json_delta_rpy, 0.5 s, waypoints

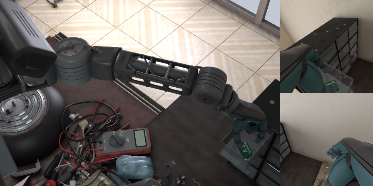R 402 -337 365, 39 20 -90, 30 -95 -8, 96, tips 15 -12 123, 21 106 124, 4 106 125, -13 107 122. L 683 -173 262, -7 -30 -95, -96 28 -1, 21, tips 15 -22 124, 15 -72 125, 6 -44 74, -10 -40 66. Base. Camera 119 -553 1262, 31 53 -79, 86 -51 0

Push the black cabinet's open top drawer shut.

{"left": {"position": {"x": -63.4, "y": -4.9, "z": 34.6}, "rotation": {"roll": 4.9, "pitch": -16.1, "yaw": 1.5}, "thumb": {"thumb_x": 0.1, "thumb_y": 0.6, "thumb_z": 0.0}, "index": {"index_x": -0.2, "index_y": 0.0, "index_z": 0.0}, "middle": {"middle_x": 0.2, "middle_y": -0.2, "middle_z": -0.5}, "ring": {"ring_x": 0.0, "ring_y": -0.3, "ring_z": -0.6}}, "base": {"forward": -0.1, "left": 0.0, "turn_left": 0.0}}
